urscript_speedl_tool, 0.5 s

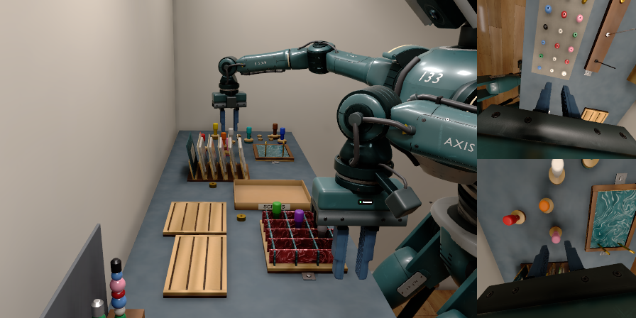R -24 366 1430, 2 100 0, 98 -2 22, 32. L 155 314 493, -1 100 0, -100 -1 -3, 20. Base. Camera 466, 1 32 95, 100 -2 0

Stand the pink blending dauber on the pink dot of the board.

speedl(in_tool([0.009, -0.001, 0.025, 0.00, 0.00, 0.00]), a=5) # right
rq_move(182) # right
speedl(in_tool([0.000, 0.000, 0.000, 0.00, 0.00, 0.00]), a=5) # left
rq_move(208) # left
set_base([0.000, 0.000, 0.000])
